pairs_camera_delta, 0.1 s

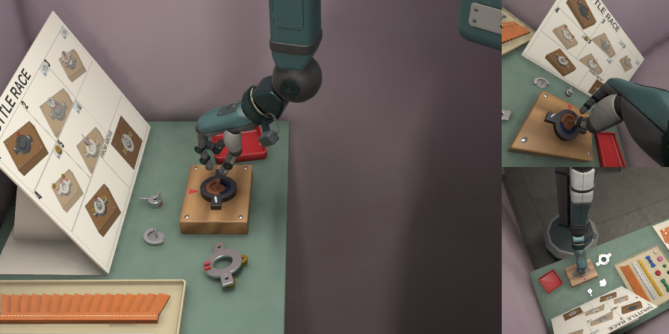R -59 -2 1298, -9 76 64, -93 -29 22, 3, tips 15 34 125, 16 59 125, 6 44 74. Base. Camera 861, -4 -80 -60

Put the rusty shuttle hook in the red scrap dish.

position x=+0 y=+2 z=+2 rotation rx=-0.1 ry=-0.1 rz=+0.0 grip=+1 thumb thumb_x=+0 thumb_y=+0 thumb_z=+0 index index_x=+0 index_y=+0 index_z=+0 middle middle_x=+0 middle_y=+0 middle_z=+0 | base forward=+0 left=+0 turn_left=+0.0
